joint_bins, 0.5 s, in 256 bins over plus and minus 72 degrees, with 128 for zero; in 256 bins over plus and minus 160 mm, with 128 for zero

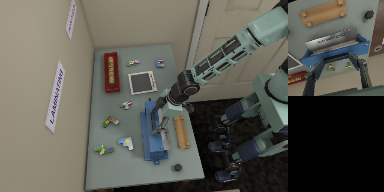R joints -18 32 -9 107 7 17 3, 608 88 129, 40 2 -92, -3 100 1, 89. Torso joints 385. Base. Camera 654 510 925, -1 -58 -82, -100 4 -2

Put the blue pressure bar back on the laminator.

123 130 123 128 125 128 131 146 128 128 128 128
